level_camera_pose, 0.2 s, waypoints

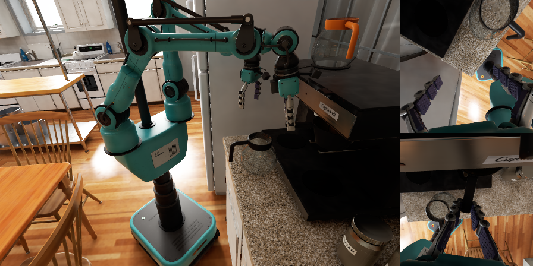R 271 345 588, 20 98 -4, -23 0 -97, 21. L 201 399 881, 0 100 0, -68 0 -73, 116. Camera 643, -4 52 85, 100 7 0
R568586397520598496477500403021 L550600470500600500432500427116

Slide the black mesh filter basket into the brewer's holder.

R572589397520598495477500403001
